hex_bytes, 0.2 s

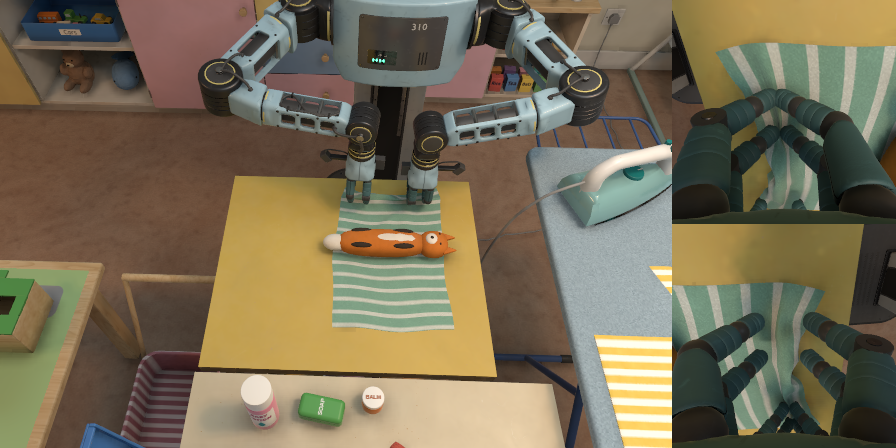R 55 981 802, 0 100 0, 12 0 99, 30, tips 18 -23 131, 19 23 131, -19 23 131, -19 -23 131. L 195 995 788, 1 100 0, -5 0 -100, 0, tips 19 -2 130, 19 -12 131, -19 -11 131, -19 4 131. Base. Camera 1795, 0 81 58, 100 0 0

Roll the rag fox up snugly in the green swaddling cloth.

7EC7A78897FE7FF8CBBB6800800800800800800800800800800800800800800800800800800FFF800800800800800800800800800800800800800800800
